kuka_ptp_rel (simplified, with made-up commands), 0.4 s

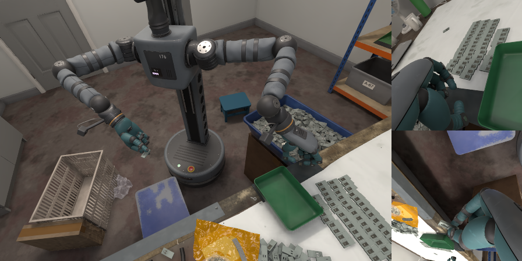R joints 95 35 -102 109 -84 30 -3, 449 92 120, 27 96 -4, -5 -3 -100, 0, tips 15 40 124, 16 54 126, 6 45 63, -10 42 56, -22 42 51. L joints 64 103 -73 110 47 -81 101, 320 568 62, 9 12 -99, -9 -99 -13, 11, tips 18 -29 107, 18 -65 108, 6 -44 74, -10 -40 66, -22 -39 59. Torso joints 541. Camera 721 444 626, -59 -33 -74, -36 93 -12

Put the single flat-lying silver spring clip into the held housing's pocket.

R: PTP_REL {A1 -4.89, A2 3.34, A3 6.75, A4 -3.33, A5 15.30, A6 10.08, A7 -23.84}
R: GRIP(0.3)
L: PTP_REL {A1 -2.32, A2 3.59, A3 -4.70, A4 -4.89, A5 7.46, A6 7.40, A7 -4.16}
